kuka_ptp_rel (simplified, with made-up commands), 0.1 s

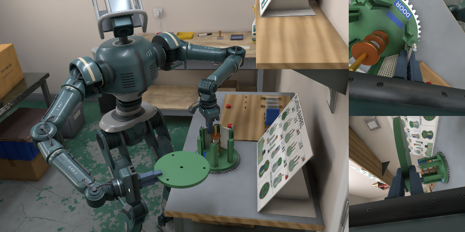R joints 66 55 -85 65 2 65 -21, 565 -239 185, 27 96 -2, -1 -2 -100, 12. L joints 82 43 -91 115 -98 87 143, 399 145 110, 0 0 -100, -94 34 0, 3. Torso joints 446. Base. Camera 1310 -680 905, -71 50 -50, 62 78 -8

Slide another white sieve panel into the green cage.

R: PTP_REL {A1 -0.01, A2 0.07, A3 0.01, A4 0.09, A5 0.01, A6 -0.01, A7 -0.02}
R: GRIP(0.3)
L: PTP_REL {A1 0.01, A2 0.00, A3 0.01, A4 0.08, A5 -0.01, A6 0.03, A7 0.08}
L: GRIP(16.2)
